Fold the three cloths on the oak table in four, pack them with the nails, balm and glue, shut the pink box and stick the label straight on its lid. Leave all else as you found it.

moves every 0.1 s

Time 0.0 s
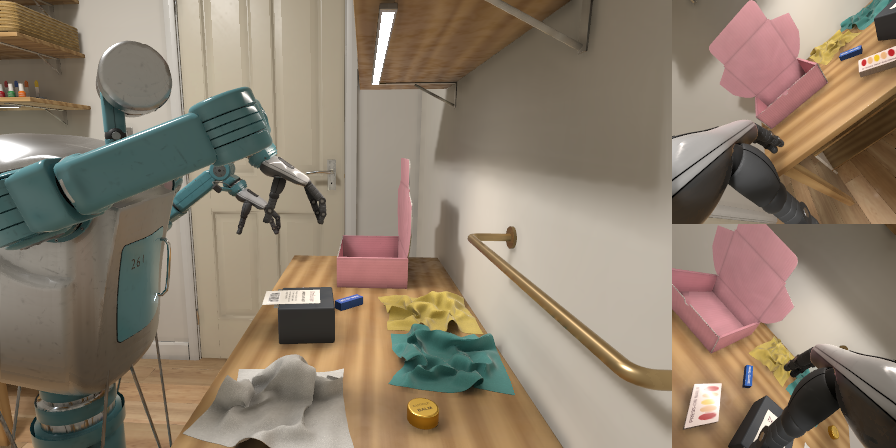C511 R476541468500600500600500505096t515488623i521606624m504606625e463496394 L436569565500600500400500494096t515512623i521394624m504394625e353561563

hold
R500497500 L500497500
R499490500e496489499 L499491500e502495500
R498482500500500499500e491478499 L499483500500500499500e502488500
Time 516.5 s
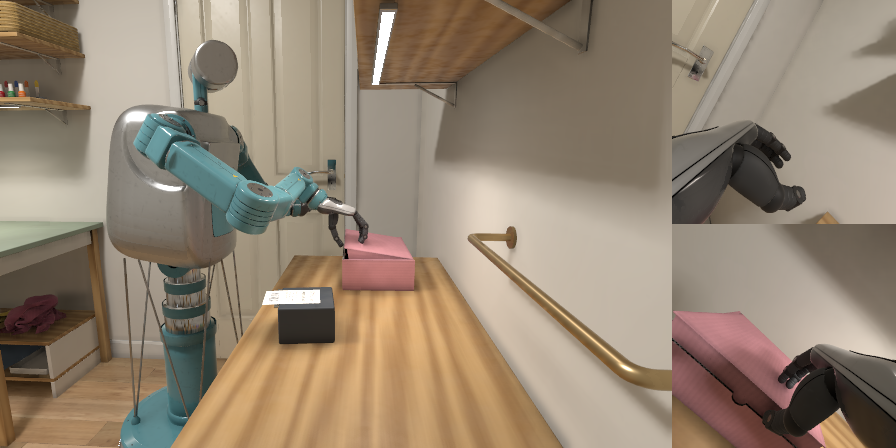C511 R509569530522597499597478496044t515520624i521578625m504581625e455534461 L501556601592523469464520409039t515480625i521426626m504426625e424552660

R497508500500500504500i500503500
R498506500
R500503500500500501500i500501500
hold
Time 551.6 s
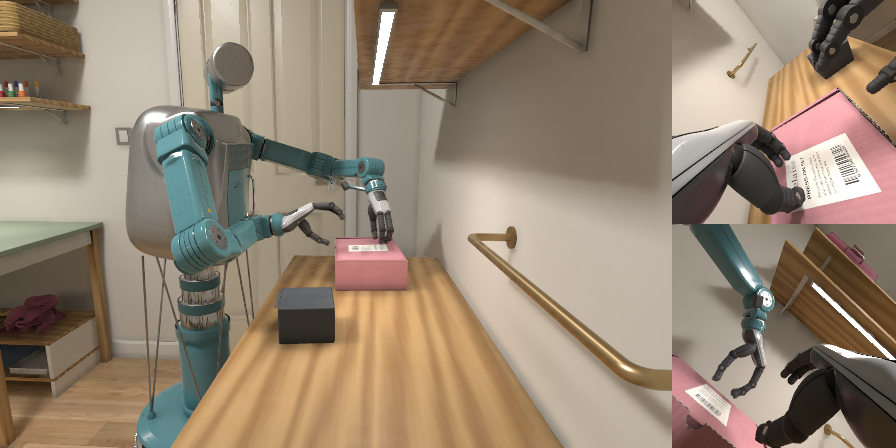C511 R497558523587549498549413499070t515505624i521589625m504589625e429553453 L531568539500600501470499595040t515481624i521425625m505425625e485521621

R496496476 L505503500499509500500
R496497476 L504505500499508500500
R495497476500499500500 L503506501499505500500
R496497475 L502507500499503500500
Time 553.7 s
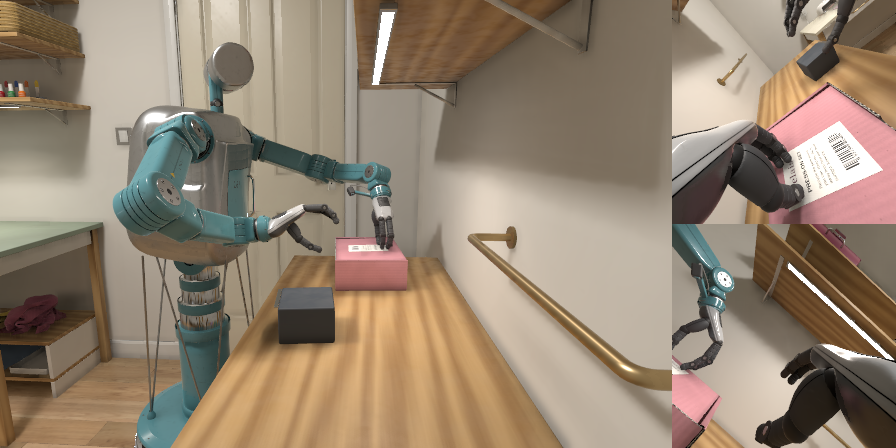C511 R493556493587550499550413500070t515505624i521589625m504589625e415528429 L532572539500600500480500598035t515478624i521428625m505427625e485523618

L493492501t500503500i500497500
R500500500 L487493500e501496511
L483497501
L482502501
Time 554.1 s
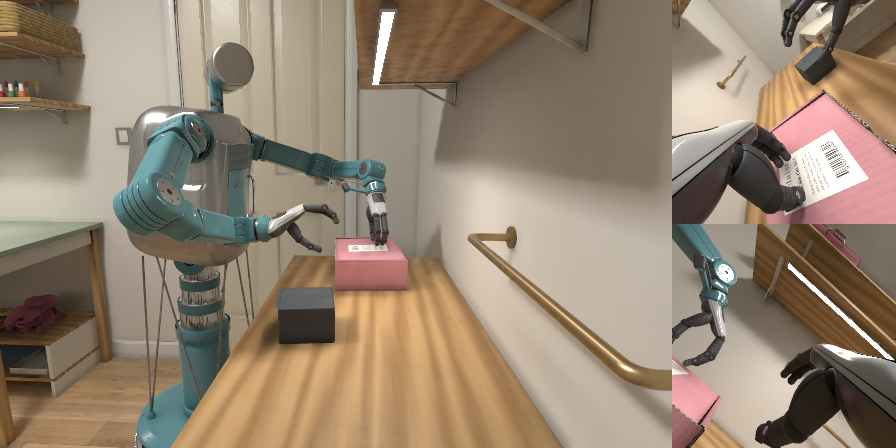C511 R493556493587550499550413500070t515505624i521589625m504589625e415528429 L529570539500600500480500598039t515480624i521426625m505426625e485522622

L485506501
L490508500
L496508500
L499507500
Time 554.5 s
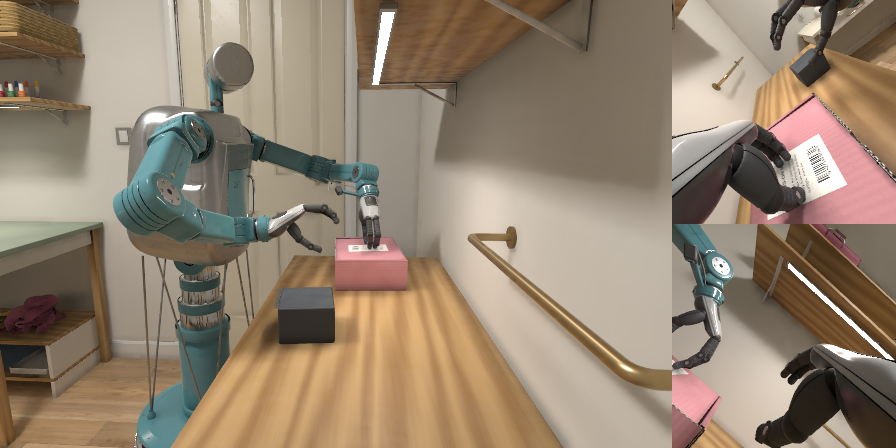C511 R493556493587550499550413500070t515505624i521589625m504589625e415528429 L523572539500600500480500598040t515481624i521426625m505426625e484524625

L500505500
L500505500
Lm499499501
hold
L500504501
L500502501
L499499501
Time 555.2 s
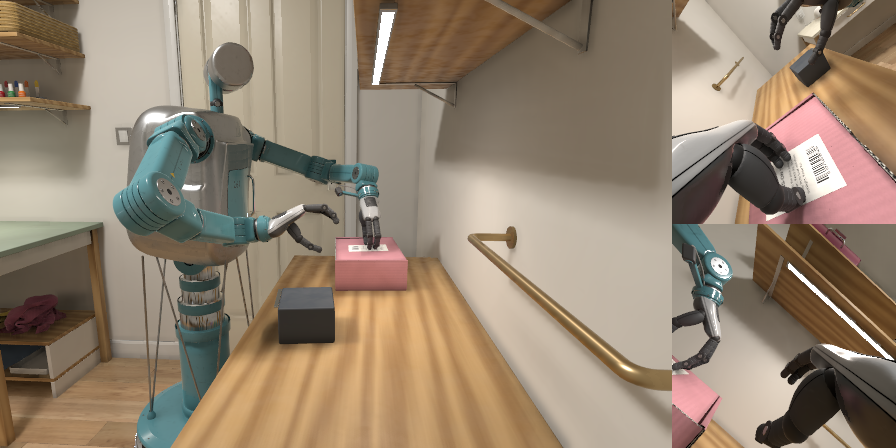C511 R493556493587550499550413500070t515505624i521589625m504589625e415528429 L523573539500600499480501598040t515481624i521426625m504426625e484524625

L497495501i500498500
L493492501i500499500
L487492500i500501500
L482496500i500501500
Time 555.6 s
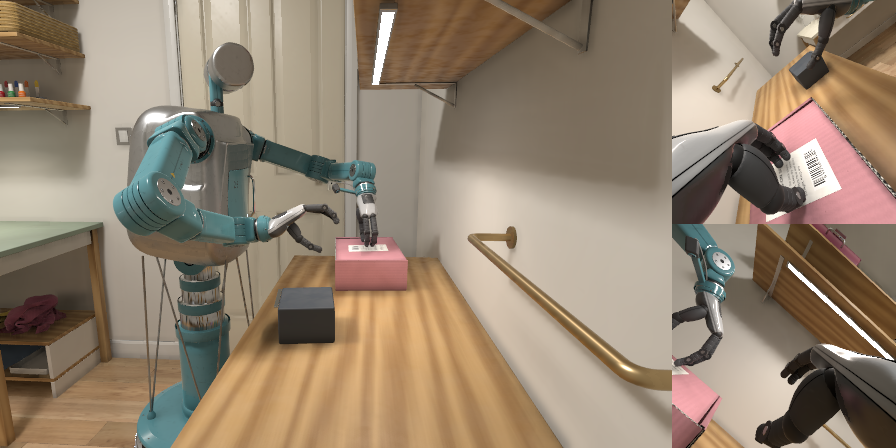C511 R493556493587550499550413500070t515505624i521589625m504589625e415528429 L521570540500600500480500598041t515481624i521425625m504425626e484523627

L481502501
L484507501
L490509500
L496508500
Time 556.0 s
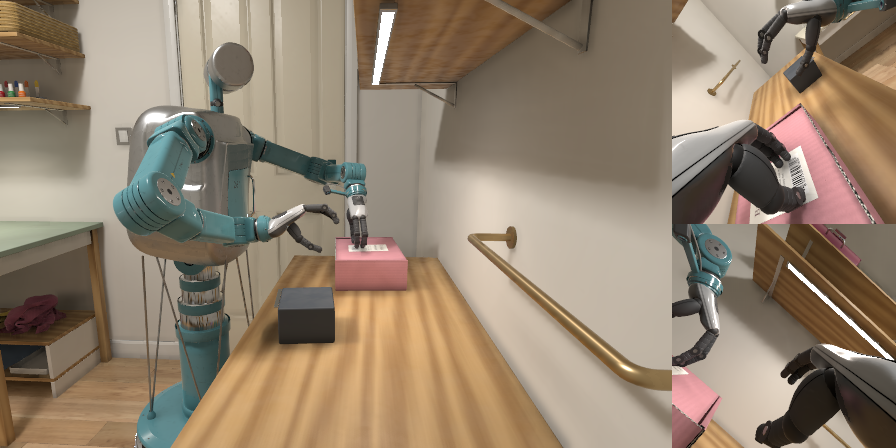C511 R493556493587550499550413500070t515505624i521589625m504589625e415528429 L514572540500600500480500598040t515481624i521426625m504425626e483525630

L499507500
L500505500
L500506501m501500500
hold
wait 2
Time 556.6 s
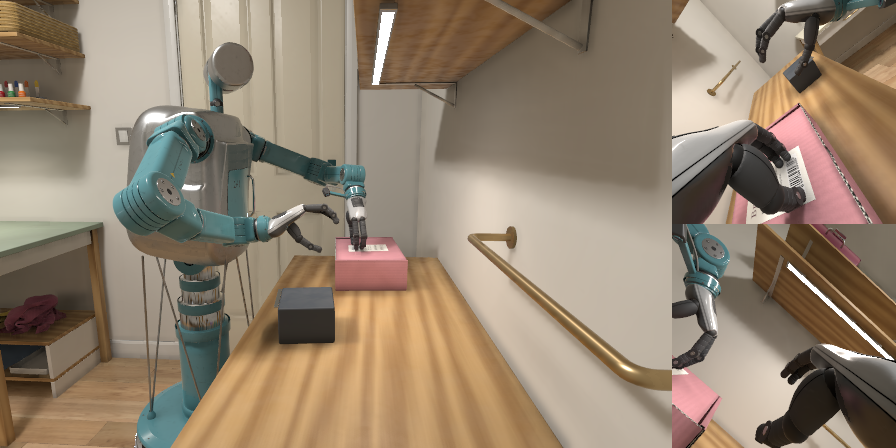C511 R493556493587550499550413500070t515505624i521589625m504589625e415528429 L514573539500600499480501598040t515481624i521426625m504426625e482526630

Lm500499501
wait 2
L500503501t500506501i500492501m500491501
L500500501t500514500i500485500m500484500
L499496501t500521500i500477499m500477500e502494501
L499490501t500515500i500478498m500476499
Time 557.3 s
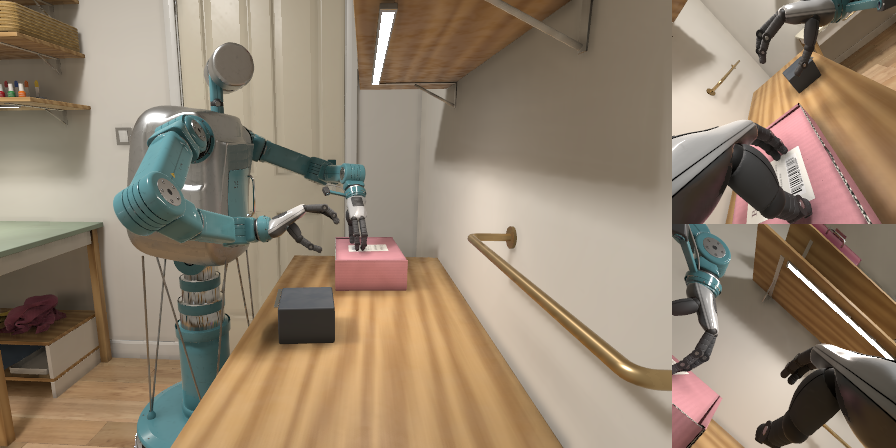C511 R493556493587550499550413500070t515505624i521589625m504589625e415528429 L513572540500600500480500598075t515497625i521407625m504407625e483525630

L499479502t500507500i500492500m500490500
L498471505500498500500i500502501m500501500
L497470513500496500500i500505501m500506501
L496475522500495500500i500503500m500505500
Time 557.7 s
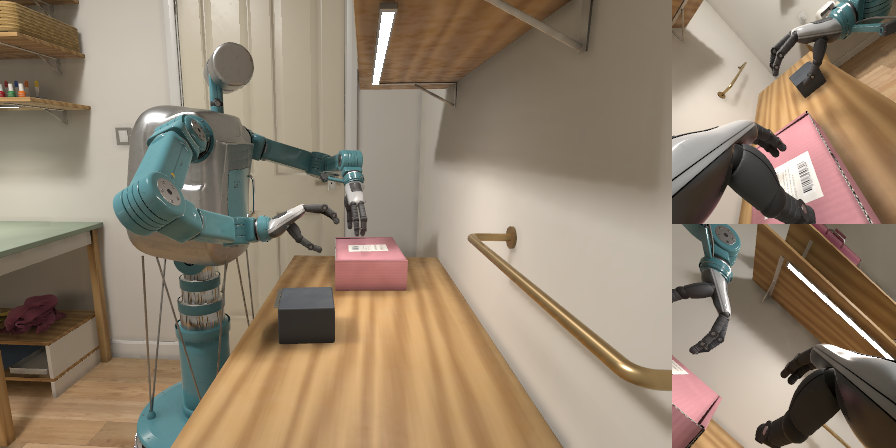C511 R493556493587550499550413500070t515505624i521589625m504589625e415528429 L512561544500600500476500597081t515501625i521405626m504404625e484520634

L496480528500496500500
L496483530500496500500
L496486532500495501500
L496489533500495501500
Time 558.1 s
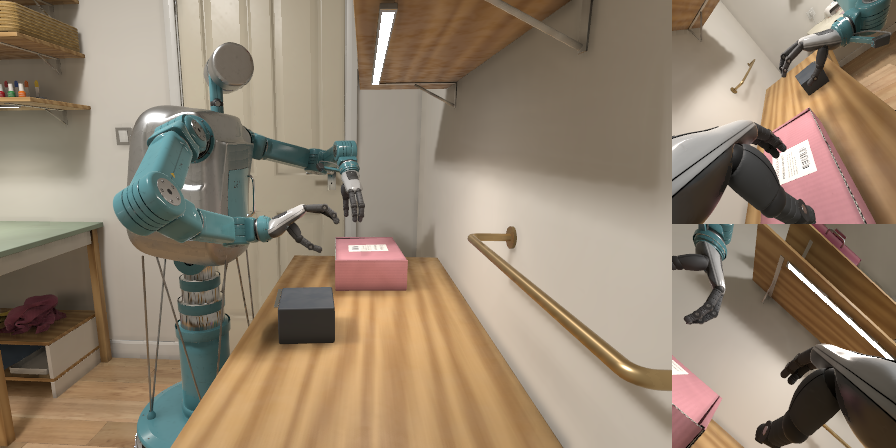C511 R493556493587550499550413500070t515505624i521589625m504589625e415528429 L511554555500600500471500596080t515501625i521406625m504406625e481517646

L496492534500494501500e488492531
L496493534500493500500
L496494534500492500500
L497494534501492500500
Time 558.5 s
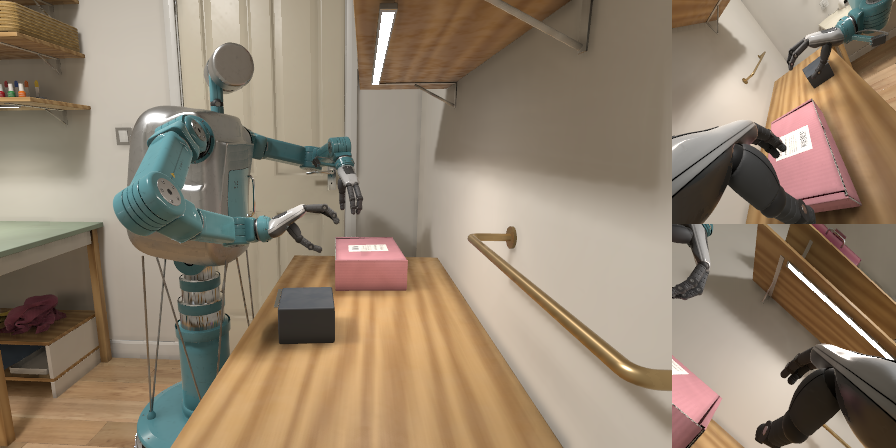C511 R493556493587550499550413500070t515505624i521589625m504589625e415528429 L509551571501600499460501591080t515501625i521406625m504406625e475514659

L497496535501493501500
L497496534500493501500
L497498531500494500500
L497499527500495500500
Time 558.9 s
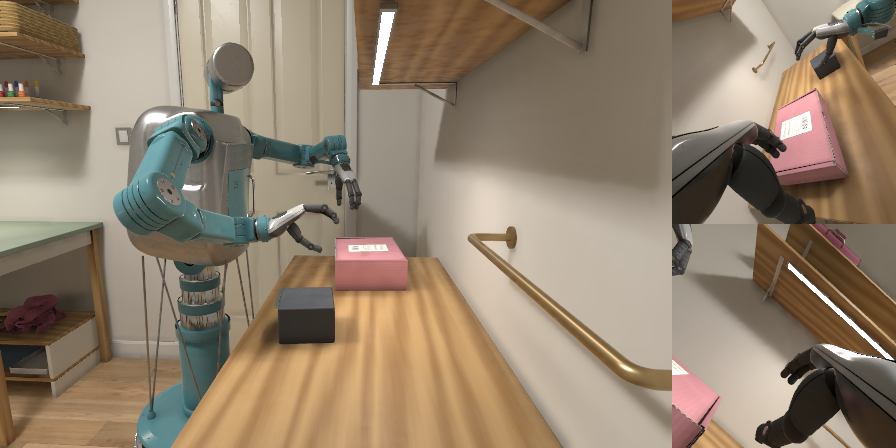C511 R493556493587550499550413500070t515505624i521589625m504589625e415528429 L507549585500600500451501587080t515501625i521406625m504406625e466513670

L498499520500496500500
L499500514500497501500
L499500507
L500500503
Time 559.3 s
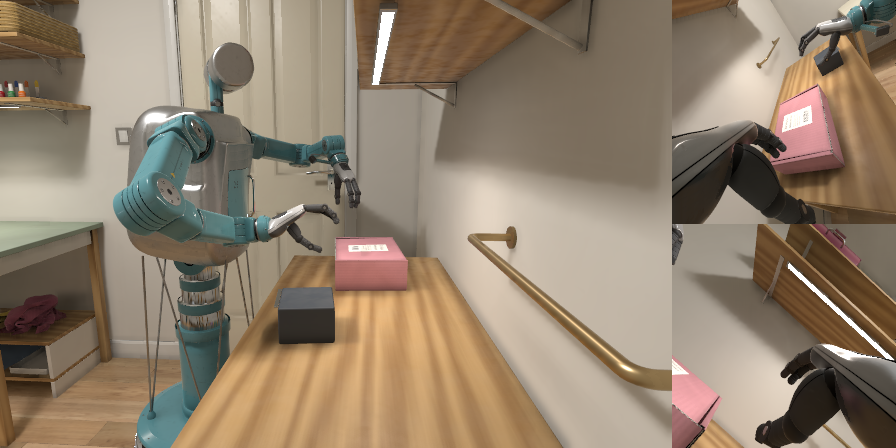C511 R493556493587550499550413500070t515505624i521589625m504589625e415528429 L507549590500600499448500585080t515501625i521406625m504406625e462512674

hold
hold
hold
hold
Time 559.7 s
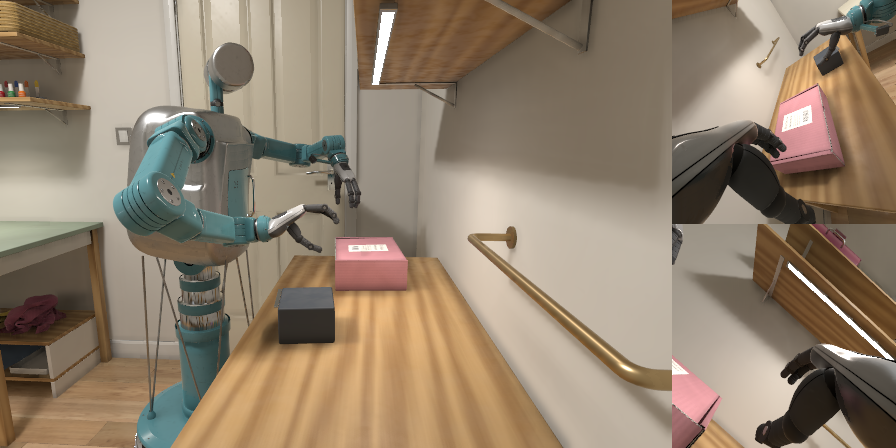C511 R493556493587550499550413500070t515505624i521589625m504589625e416528429 L507549590500600500448500585080t515501625i521406625m504406625e462512674

hold
hold
hold
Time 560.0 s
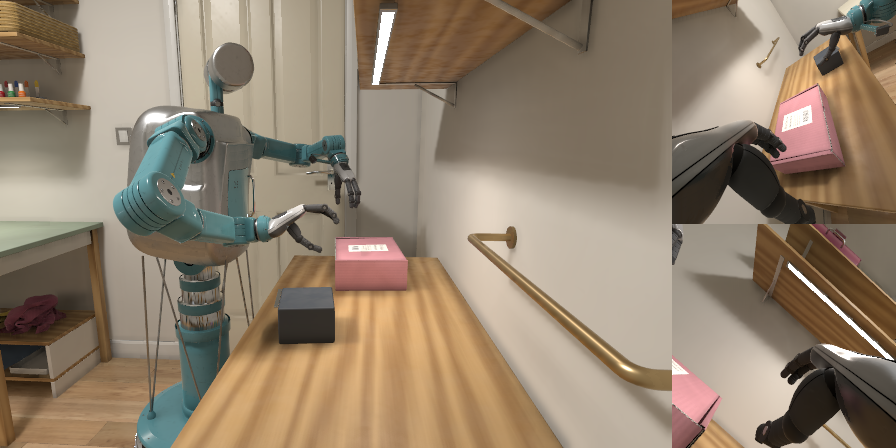C511 R493556493587550499550413500070t515505624i521589625m504589625e416528429 L507549590500600500448500585080t515501625i521406625m504406625e462512674

hold
hold
hold
hold
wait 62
done
